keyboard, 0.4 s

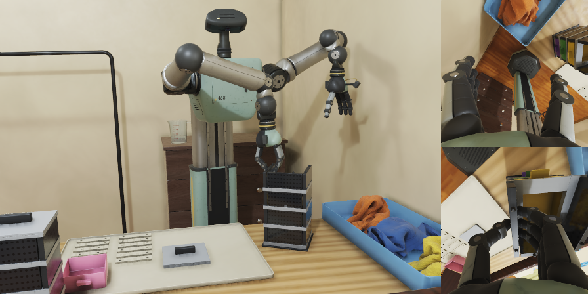R 174 339 1471, 6 100 -3, 94 -6 -33, 6, tips 0 -13 144, 23 11 146, 0 11 146, -23 10 146. L 477 162 1697, 0 100 0, -72 0 -69, 126, tips 0 76 145, 23 -74 147, 0 -74 147, -23 -74 147. Base. Camera 607, -1 17 99, 100 3 0

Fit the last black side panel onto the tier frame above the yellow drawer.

R> r1 z4 thumb 0 -22 9 index 0 15 6 middle 0 13 5 ring 0 16 7
